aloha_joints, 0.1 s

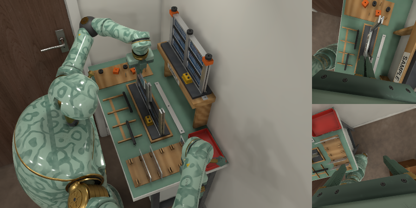R joints 141 54 -111 114 -102 112 -161, 438 -257 268, 1 0 -100, 0 -100 0, 110. L joints 131 59 -97 117 -126 140 96, 416 305 276, -1 18 -98, 100 4 -1, 2. Torso joints 261. Base. Camera 176 -625 1259, 20 58 -79, 95 -32 1
[2.285, 1.035, -1.695, 2.047, -2.207, 2.438, 1.684, 0.02, 2.453, 0.951, -1.945, 1.989, -1.778, 1.948, -2.806, 1.00, 0.261, 0.000, 0.000, 0.000]

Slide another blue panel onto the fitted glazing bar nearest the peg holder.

[2.328, 1.083, -1.789, 1.933, -2.275, 2.427, 1.507, 0.00, 2.453, 0.950, -1.945, 1.990, -1.778, 1.949, -2.806, 1.00, 0.261, 0.000, 0.000, 0.000]
